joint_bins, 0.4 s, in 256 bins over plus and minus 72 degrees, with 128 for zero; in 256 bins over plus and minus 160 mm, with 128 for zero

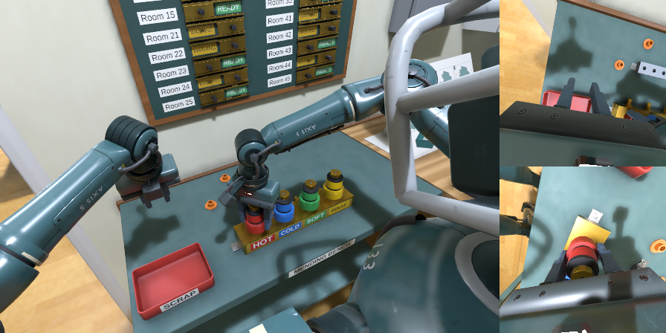R joints 115 -4 -114 82 -59 70 124, 418 87 67, -1 1 -100, 75 66 0, 53. L joints 110 62 -94 109 -93 86 -129, 493 291 161, 37 2 -93, 6 -100 0, 30. Torso joints 265. Base. Camera 7 243 552, 76 -28 -59, -39 -92 -7

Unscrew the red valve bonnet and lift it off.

126 129 131 128 125 131 108 102 128 128 128 128 128 128 128 69 128 128 128 128
